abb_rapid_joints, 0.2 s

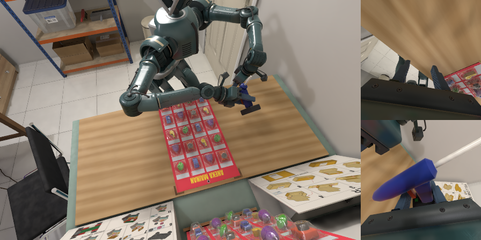R joints 110 73 -108 121 -121 25 -31, 536 -207 996, 79 49 -37, 47 -8 88, 45. L joints 103 -4 -97 63 -62 96 58, 438 -74 915, -25 3 -97, -14 -99 1, 54. Torso joints 275. Base. Camera 569 -765 1661, -31 41 -86, 84 53 -5
T_ROB_R: MoveAbsJ [109.6,72.6,-107.7,121.5,-121.3,24.9,-31.4], vmax, fine, tool0;
T_ROB_R: g_MoveTo 45.1;
T_ROB_L: MoveAbsJ [103.3,-4.3,-97.5,62.8,-61.8,96.0,58.2], vmax, fine, tool0;
T_ROB_L: g_MoveTo 54.3;
Set_torso [275.1];
Set_base [0.0,0.0,0.0];

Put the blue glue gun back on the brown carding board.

T_ROB_R: MoveAbsJ [109.7,72.7,-107.7,121.5,-121.2,24.9,-31.6], vmax, fine, tool0;
T_ROB_R: g_MoveTo 43.2;
T_ROB_L: MoveAbsJ [103.3,-4.4,-97.5,62.7,-61.8,96.1,58.2], vmax, fine, tool0;
Set_base [-0.2,0.1,4.5];
